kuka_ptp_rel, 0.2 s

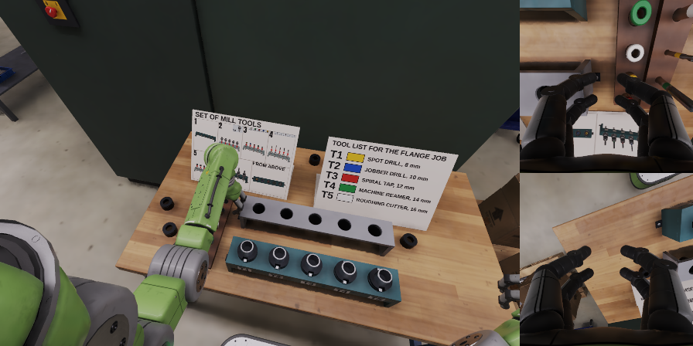R joints 52 -8 71 48 123 144 -3, 354 -544 239, 0 1 -100, 28 96 0, 40, tips 19 -28 147, 18 28 147, -18 28 146, -18 -28 146. L joints 3 -1 47 50 40 -119 -54, 530 215 113, 0 0 -100, 2 100 0, 27, tips 19 22 147, 18 -21 147, -18 -21 147, -18 21 147. Torso joints 841. Base. Camera 107 15 881, 60 13 -79, 21 -98 0

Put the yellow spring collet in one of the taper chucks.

R: GRIP(40.0)
L: PTP_REL {A1 3.71, A2 4.36, A3 -4.11, A4 -2.77, A5 -2.03, A6 3.68, A7 -4.99}
L: GRIP(28.0)
